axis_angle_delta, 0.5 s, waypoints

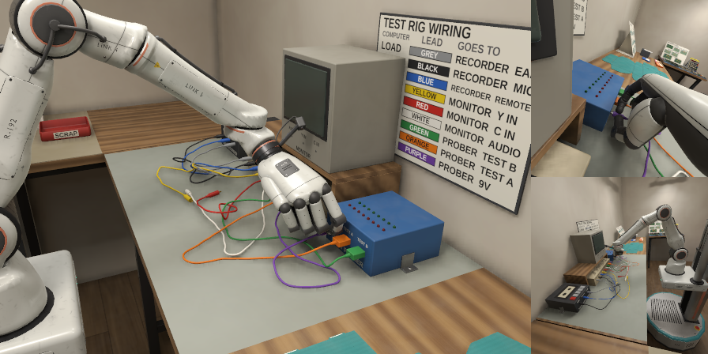R 669 -118 32, 31 -20 -93, -1 -98 21, 0, tips 25 54 155, 30 78 158, 9 64 89, -15 61 79, -32 59 72. Base. Camera 214 -801 519, 39 83 -40, 91 -42 0

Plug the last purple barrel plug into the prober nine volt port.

position: 0.3 0.1 0.1; rotation: 0.00 -0.14 0.99 0.3; thumb: 0.5 1.9 -1.0; index: 0.0 -1.9 -1.2; middle: 0.0 0.1 -0.2; ring: 0.0 0.1 -0.1; little: 0.0 0.1 -0.1
base: 0.0 0.0 0.0
